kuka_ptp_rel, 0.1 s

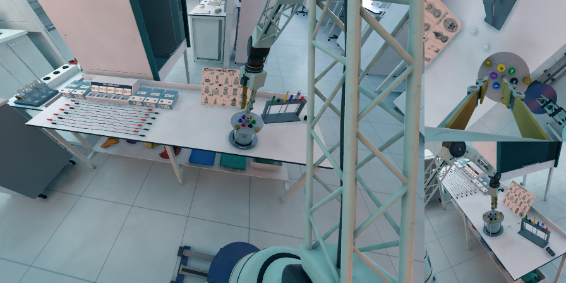R joints -11 43 95 0 42 62, 838 156 260, 0 0 -100, -78 -63 0, 41. Torso joints 242. Base. Camera 55 223 866, 62 11 -78, 18 -98 0

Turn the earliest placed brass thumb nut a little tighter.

PTP_REL {A1 0.38, A2 0.37, A3 -0.61, A4 0.23, A5 -0.08, A6 -4.58}
